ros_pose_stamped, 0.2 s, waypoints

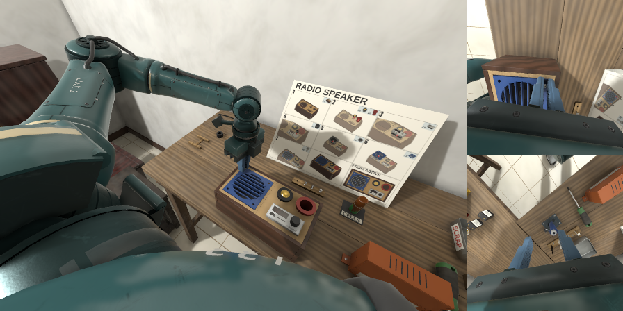R 334 -435 1064, 1 0 -100, 36 93 1, 49. L 399 244 915, 0 0 -100, 99 -12 0, 8. Base. Head 37 45. Camera 94 49 1322, 56 43 -71, 61 -80 0
right_pose: {position: {x: 0.3343, y: -0.4349, z: 1.0636}, orientation: {x: 0.185, y: 0.983, z: 0.003, w: 0.003}}
right_gripper: {position: 0.0488}
left_pose: {position: {x: 0.3992, y: 0.2439, z: 0.9154}, orientation: {x: 0.750, y: 0.662, z: 0.001, w: 0.001}}
left_gripper: {position: 0.0077}
base: {forward: 0.0000, left: 0.0000, turn_left: 0.000}
head: {pan: 0.651, tilt: 0.786}

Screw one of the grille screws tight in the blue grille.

right_pose: {position: {x: 0.3340, y: -0.4349, z: 1.0633}, orientation: {x: 0.182, y: 0.983, z: 0.001, w: 0.002}}
left_pose: {position: {x: 0.4018, y: 0.2421, z: 0.9154}, orientation: {x: 0.897, y: 0.441, z: 0.000, w: 0.001}}
left_gripper: {position: 0.0000}
base: {forward: 0.0001, left: 0.0000, turn_left: 0.000}
head: {pan: 0.637, tilt: 0.786}
